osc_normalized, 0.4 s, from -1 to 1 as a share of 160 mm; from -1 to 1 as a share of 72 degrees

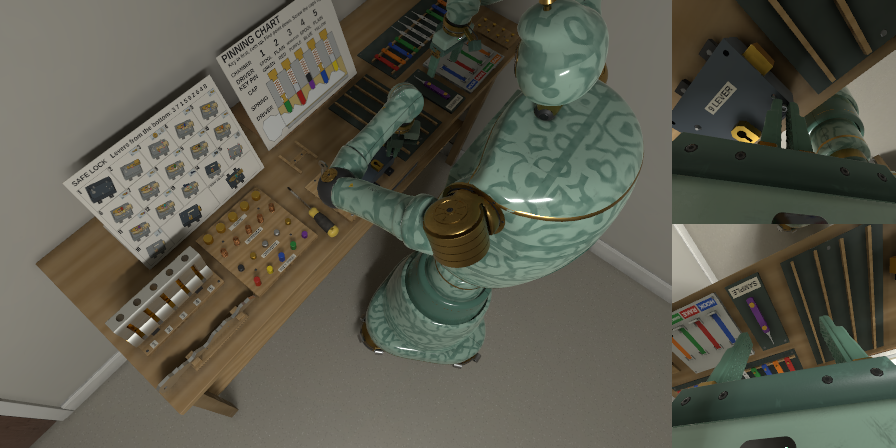R 370 -306 1047, 0 0 -100, 17 99 0, 83. L 344 -57 916, 0 1 -100, -84 -54 0, 7. Base. Camera 28 653 1950, 25 -37 -89, -78 -63 4

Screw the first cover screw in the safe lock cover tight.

[0.000, 0.000, 0.000, 0.000, 0.000, 0.000, -0.51, 0.006, 0.002, -0.001, -0.003, 0.000, -0.535, 0.99, 0.000, 0.000, 0.000]
